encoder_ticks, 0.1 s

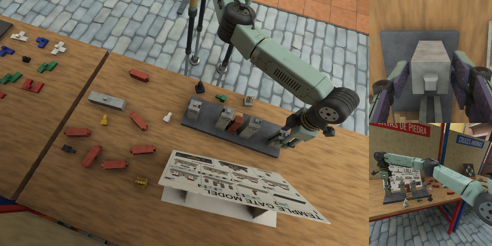R joints -14 102 -96 47 -78 93 -29, 764 421 109, 1 0 -100, 100 0 1, 53. Torso joints 616. Base. Camera 1093 126 761, -36 -8 -93, -34 94 5
1884,3205,958,2582,1164,3111,1721,53,616,0,0,2048

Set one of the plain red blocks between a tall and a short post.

1882,3218,963,2576,1169,3125,1718,53,616,0,0,2048
